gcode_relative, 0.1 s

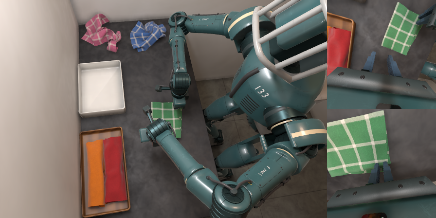R 318 -101 25, 0 1 -100, -4 -100 -1, 12. L 444 64 124, 1 -24 -97, -100 -3 0, 34. Camera 511 372 1063, -12 -40 -91, -99 15 6

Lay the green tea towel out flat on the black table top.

T1 G91 G1 X0.2 Y1.0 Z1.2 A-0.2 B0.0 C0.1 S25.0
